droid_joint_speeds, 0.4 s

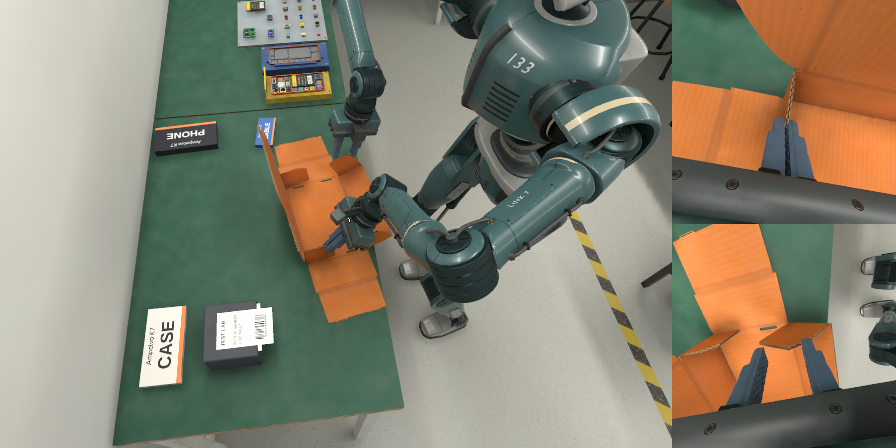R joints 98 35 -123 126 -116 63 6, 370 -122 102, 22 2 -97, -97 -4 -23, 38. L joints 89 28 -126 114 -148 66 -67, 465 115 64, 59 2 -81, 4 -100 0, 2. Torso joints 442. Base. Camera 566 576 952, -12 -50 -86, -97 24 0

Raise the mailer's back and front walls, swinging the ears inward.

[-0.01, -0.06, 0.06, -0.42, 0.42, -0.11, -0.51, 0.66, -0.02, 0.01, 0.01, 0.02, -0.01, 0.05, 0.06, 1.00, 0.000, 0.000, 0.000, 0.000]
